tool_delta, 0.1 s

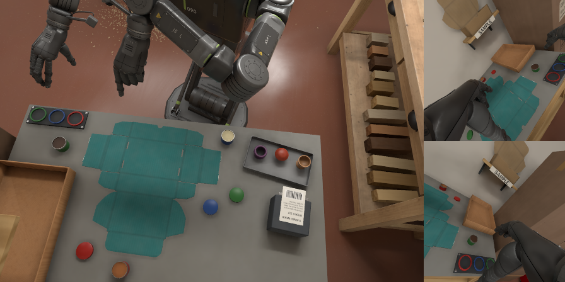R -438 772 537, -12 97 -23, -43 -26 -87, 96, tips 15 -12 123, 21 106 124, 4 106 125, -13 107 122, -28 104 102. L -193 698 477, 0 100 0, 44 0 90, 72, tips 15 12 123, 15 -105 124, 6 -44 77, -10 -40 70, -21 -39 61. Base. Camera 1009, 4 92 38, 100 -4 0

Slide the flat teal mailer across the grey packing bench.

R506505505500500500494t500508501i500491501m500491500r500491500l500494503 L494494504502500499500t500500500i500500500m500500498r500500496l500500498
